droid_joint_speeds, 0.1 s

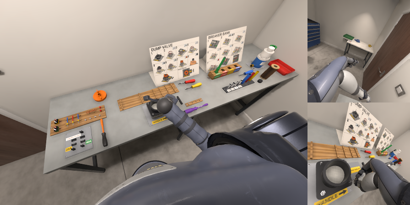R joints -2 17 -23 117 -23 -94 67, 433 -244 987, 4 -4 -100, 70 -71 6, 0, tips 15 37 124, 16 56 126, 6 45 63, -10 43 56, -22 42 51. L joints -2 139 22 138 -97 103 14, 398 405 1462, 74 40 -54, 48 -88 0, 96, tips 15 12 123, 21 -106 124, 4 -106 125, -13 -107 122, -28 -104 102. Torso joints 918. Base. Head -22 57. Camera 115 -25 1615, 50 -21 -84, -38 -92 0

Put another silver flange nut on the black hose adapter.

[0.01, -0.01, -0.03, -0.02, -0.02, -0.02, -0.01, 1.00, 0.000, 0.000, 0.000, 0.000, 0.000, 0.000, 0.000, 0.000, 0.000, 0.000, 0.000, 0.000, 0.000, 0.000, 0.000, 0.00, -0.02, -0.03, -0.01, -0.03, -0.01, -0.02, 0.00, 0.000, 0.000, 0.000, 0.000, 0.000, 0.000, 0.000, 0.000, 0.000, 0.000, 0.000, 0.000, 0.000, 0.000, 0.000, 0.000, 0.000, 0.000, 0.00, 0.00, 0.00]
